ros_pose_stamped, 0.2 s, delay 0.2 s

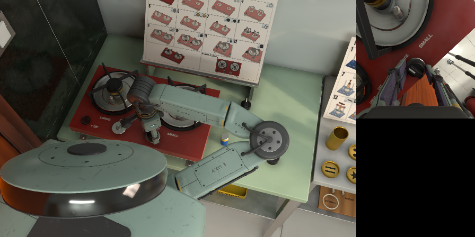R 480 116 851, 0 0 -100, -66 -75 0, 46. Base. Camera 32 -237 1918, 43 24 -87, 41 -91 -5
pose: {position: {x: 0.4799, y: 0.1163, z: 0.8514}, orientation: {x: 0.936, y: -0.352, z: 0.000, w: 0.002}}
gripper: {position: 0.0457}
base: {forward: 0.0000, left: 0.0000, turn_left: 0.000}

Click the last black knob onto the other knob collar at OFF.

pose: {position: {x: 0.4798, y: 0.1162, z: 0.8574}, orientation: {x: 0.936, y: -0.352, z: -0.001, w: 0.003}}
gripper: {position: 0.0462}
base: {forward: 0.0000, left: -0.0002, turn_left: 0.000}
